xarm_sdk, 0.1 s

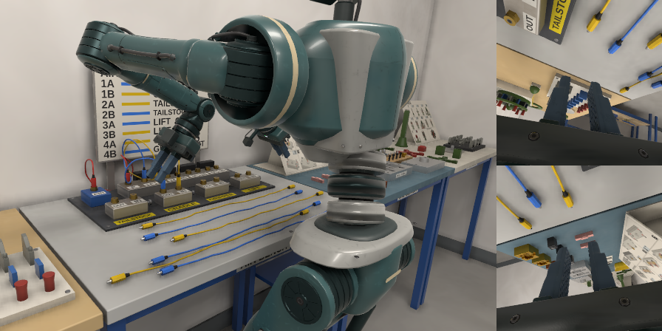R 398 -295 137, -1 -66 -75, 100 -7 4, 23. L 385 203 139, 0 63 -78, -98 -16 -13, 23. Base. Camera -397 653 408, 69 -68 -25, -69 -72 6
right.set_servo_cartesian([398.4, -294.7, 137.2, 176.6, 40.9, 83.9])
right.set_gripper_position(174)
left.set_servo_cartesian([384.7, 202.8, 138.7, -170.4, 38.1, -75.1])
left.set_gripper_position(174)
base.move(0.0, 0.0, 0.0)

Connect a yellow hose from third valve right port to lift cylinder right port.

right.set_servo_cartesian([390.5, -317.6, 114.1, 178.3, 48.4, 87.1])
left.set_servo_cartesian([382.5, 212.1, 116.7, -173.5, 46.1, -80.7])
base.move(-0.1, 0.0, 0.0)
